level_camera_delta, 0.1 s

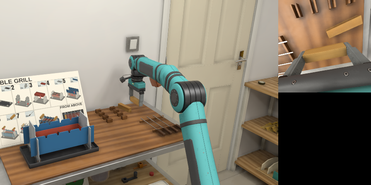R 18 660 1655, 1 100 1, -53 0 85, 93. Camera 742, 2 35 94, 100 -6 0

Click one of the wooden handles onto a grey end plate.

R467475443500500500490
